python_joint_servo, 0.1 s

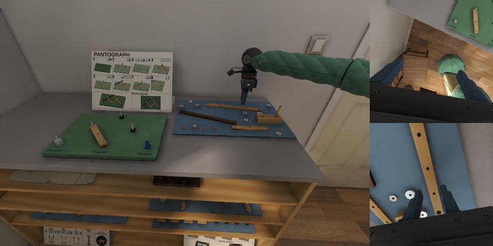R joints 100 49 -101 81 -83 87 -39, 905 -394 60, -1 0 -100, 94 -33 -1, 37. L joints 169 67 -134 101 121 -116 30, 549 542 485, 0 0 -100, 0 -100 0, 110. Torso joints 538. Base. Head -6 34. Camera 149 -9 465, 82 -9 -57, -11 -99 0
right.servo_j([1.737, 0.847, -1.762, 1.408, -1.450, 1.521, -0.687])
right.gripper.move(0.037)
left.servo_j([2.949, 1.178, -2.334, 1.760, 2.116, -2.024, 0.519])
left.gripper.move(0.110)
torso.move(0.538)
base.move(0.000, 0.000, 0.000)
head.move(-0.112, 0.594)

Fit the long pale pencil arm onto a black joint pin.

right.servo_j([1.728, 0.847, -1.763, 1.410, -1.456, 1.509, -0.684])
left.servo_j([2.950, 1.178, -2.334, 1.761, 2.116, -2.025, 0.519])
